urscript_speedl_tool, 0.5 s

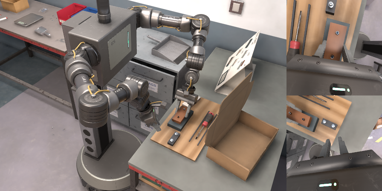R 70 970 885, 43 90 3, 7 0 -100, 26. L 209 1055 1058, -22 90 -37, -84 1 54, 49. Base. Camera 1114, 0 66 75, 100 0 0

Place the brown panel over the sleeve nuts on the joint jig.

speedl(in_tool([0.000, 0.000, 0.000, 0.00, 0.00, 0.00]), a=5) # right
rq_move(195) # right
speedl(in_tool([-0.004, -0.001, 0.006, -0.02, 0.02, 0.00]), a=5) # left
rq_move(98) # left
set_base([0.000, 0.000, 0.000])
